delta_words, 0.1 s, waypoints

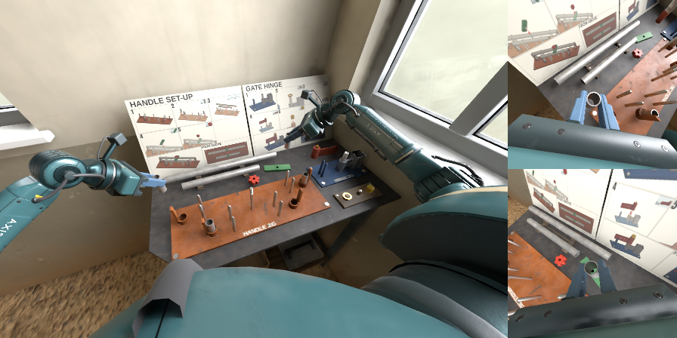R 127 370 536, -61 74 28, 40 -1 92, 21. L -281 387 342, 36 76 54, 83 0 -56, 21. Base. Head -20 45. Camera 528, 0 70 71, 100 0 0

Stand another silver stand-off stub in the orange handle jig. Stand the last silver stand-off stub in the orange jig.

R left 2 up 12 near 25 ccw 6 close 21 L right 9 up 10 near 6 cw 5 close 20 B499500500 E504499
